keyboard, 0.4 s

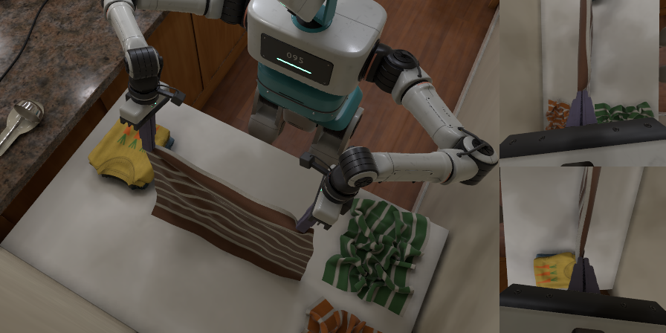R -261 1008 553, -12 97 -23, -47 -26 -84, 2. L 120 1004 337, -31 94 -12, 35 23 91, 2. Base. Camera 2121, 0 90 44, 100 0 0

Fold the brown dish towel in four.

R> d1 r15 w3 z3 L> d2 r15 w4 x2
